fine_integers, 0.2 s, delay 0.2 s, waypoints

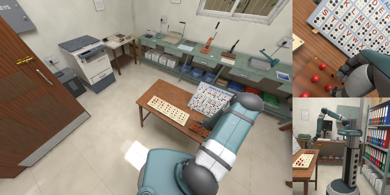R 501 -240 77, 0 0 -100, 86 -51 0, 23, tips 15 28 125, 21 66 125, 4 65 126. Base. Camera 15 190 962, 62 14 -78, 22 -98 0
50126,-23996,7737,27261,15597,45,2277,1523,2771,12469,2150,6568,12545,361,6528,12584,0,0,0

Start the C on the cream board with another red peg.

50044,-24002,6509,27149,15802,-4,2276,1540,2764,12467,2153,6574,12543,364,6521,12587,0,0,-6
